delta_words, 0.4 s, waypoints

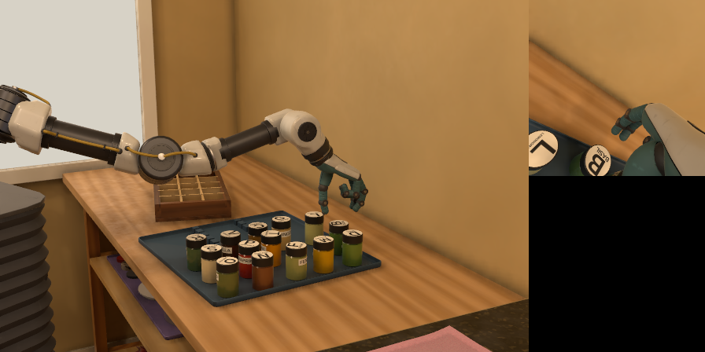R 169 518 1624, 0 100 0, 94 0 35, 58, tips 15 10 125, 23 84 126, 7 83 126, -10 40 66, -22 39 59. Base. Camera 637, 0 26 96, 100 1 0

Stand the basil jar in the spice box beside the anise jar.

R left 2 down 17 away 2 ccw 1 close 4t500502500i500497500m500496500r500500500l500500500 B500500500
